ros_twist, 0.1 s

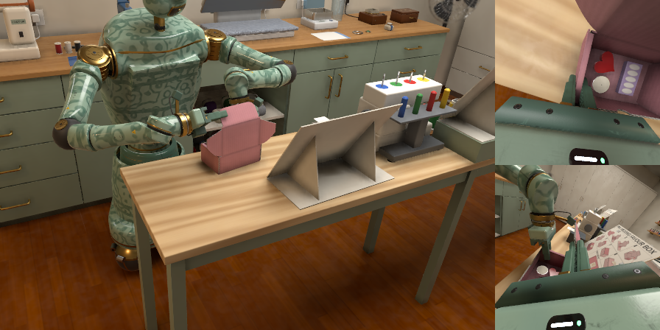R 594 -24 953, 4 100 -1, 77 -2 64, 2. L 548 113 800, 37 -1 -93, -2 -100 0, 9. Base. Camera 1584 -719 1515, -66 54 -52, 61 79 5

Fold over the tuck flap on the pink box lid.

right_twist: {linear: {x: -0.032, y: 0.002, z: -0.041}, angular: {x: -0.04, y: -1.40, z: 0.01}}
right_gripper: {position: 0.000}
left_twist: {linear: {x: 0.000, y: 0.000, z: 0.000}, angular: {x: 0.00, y: 0.00, z: 0.00}}
left_gripper: {position: 0.000}
cmd_vel: {linear: {x: 0.000, y: 0.000}, angular: {z: 0.00}}
